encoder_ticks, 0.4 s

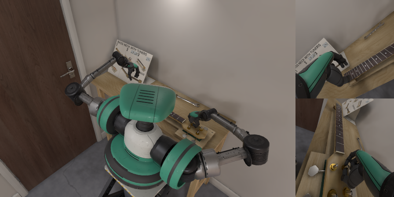R joints 108 41 -113 109 91 -35 3, 470 -18 906, 1 0 -100, 44 90 1, 3, tips 15 36 107, 18 63 108, 7 44 63, -10 42 57, -22 41 52. L joints 112 103 -84 114 88 -75 11, 417 463 1080, -1 0 -100, -100 1 1, 33, tips 15 -23 124, 23 -71 125, 6 -71 125, -10 -40 66, -21 -39 60. Torso joints 248. Base. Camera -370 -400 1890, 56 51 -65, 68 -73 0
3271,2515,764,3286,3078,1647,2080,3,15,36,107,18,63,108,7,44,63,-10,42,57,-22,41,52,3324,3218,1092,3343,3055,1199,2173,33,15,-23,124,23,-71,125,6,-71,125,-10,-40,66,-21,-39,60,248,0,0,2048

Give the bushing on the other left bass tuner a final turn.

3295,2510,739,3343,2846,1618,2453,0,22,64,84,25,34,86,7,44,64,-11,42,56,-21,41,52,3323,3217,1092,3342,3054,1199,2174,33,15,-22,124,24,-71,125,6,-71,125,-10,-40,66,-21,-39,60,248,0,0,2048
